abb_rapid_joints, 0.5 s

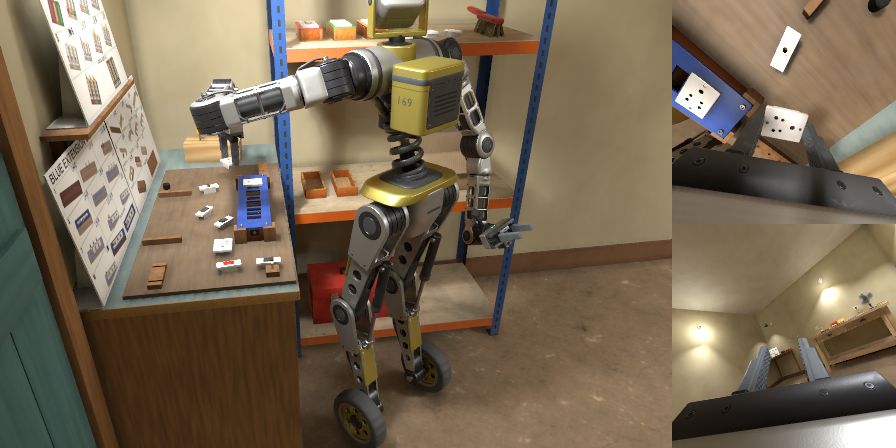R joints -21 21 -79 38 96 -102 28, -292 -202 781, -84 22 49, 12 97 -22, 40. L joints 66 56 -73 100 -104 89 -52, 447 279 933, 0 0 -100, 100 -8 0, 54. Torso joints 466. Base. Camera -864 1091 1504, 64 -61 -47, -70 -72 -1
T_ROB_R: MoveAbsJ [-20.8,21.1,-78.8,38.5,96.3,-101.9,28.0], vmax, fine, tool0;
T_ROB_R: g_MoveTo 40.1;
T_ROB_L: MoveAbsJ [66.2,55.9,-73.2,100.0,-103.6,88.9,-52.3], vmax, fine, tool0;
T_ROB_L: g_MoveTo 53.7;
Set_torso [465.7];
Set_base [0.0,0.0,0.0];

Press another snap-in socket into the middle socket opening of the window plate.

T_ROB_L: MoveAbsJ [62.9,67.6,-69.0,111.0,-101.1,89.6,-12.2], vmax, fine, tool0;
T_ROB_L: g_MoveTo 43.7;
Set_base [-0.1,0.0,0.0];
